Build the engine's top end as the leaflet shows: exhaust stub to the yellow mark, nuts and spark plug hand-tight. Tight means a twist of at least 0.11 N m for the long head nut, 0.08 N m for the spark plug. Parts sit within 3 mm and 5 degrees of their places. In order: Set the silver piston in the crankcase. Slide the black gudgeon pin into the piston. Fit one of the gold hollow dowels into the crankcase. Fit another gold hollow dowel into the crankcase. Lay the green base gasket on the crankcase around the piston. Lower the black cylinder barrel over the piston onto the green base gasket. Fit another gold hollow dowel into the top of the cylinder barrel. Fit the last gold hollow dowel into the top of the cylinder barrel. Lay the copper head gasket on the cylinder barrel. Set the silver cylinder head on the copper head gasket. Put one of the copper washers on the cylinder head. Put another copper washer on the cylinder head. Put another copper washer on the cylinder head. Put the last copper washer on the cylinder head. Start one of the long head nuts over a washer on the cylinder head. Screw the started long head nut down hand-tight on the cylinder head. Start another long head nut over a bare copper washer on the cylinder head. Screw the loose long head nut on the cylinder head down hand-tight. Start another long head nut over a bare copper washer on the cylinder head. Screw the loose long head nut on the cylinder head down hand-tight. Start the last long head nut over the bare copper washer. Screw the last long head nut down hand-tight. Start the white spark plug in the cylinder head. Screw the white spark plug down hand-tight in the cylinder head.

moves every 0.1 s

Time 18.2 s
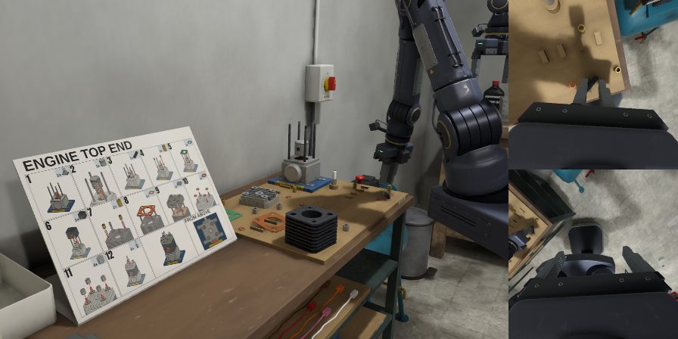C515 R684522586500600500595500530110e748460540 L604596563492597522588496547020e603465524

L503499491504522502500
L501500493503516502500
L500500494504515502500
L500499495504515502500
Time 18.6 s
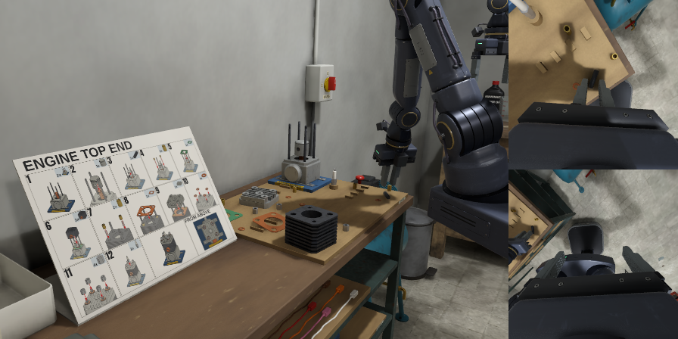C515 R684522586500600500595500530110e748460540 L604596559497596529598497521020e596466520

L501499494504516503500
L502499494504517503500
L501499495503513502500
hold
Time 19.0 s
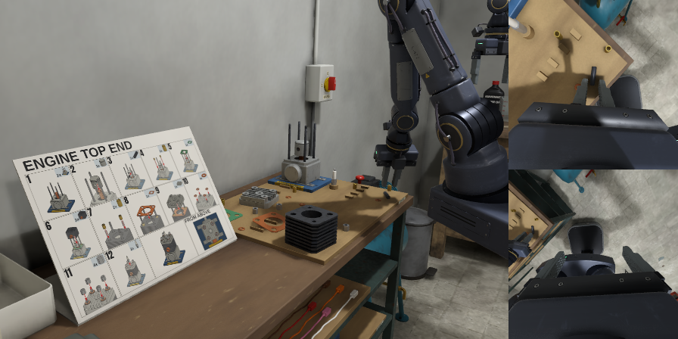C515 R684522586500600500595500530110e748460540 L605596557500594534600500499020e590467514

hold
hold
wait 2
L501500498
hold
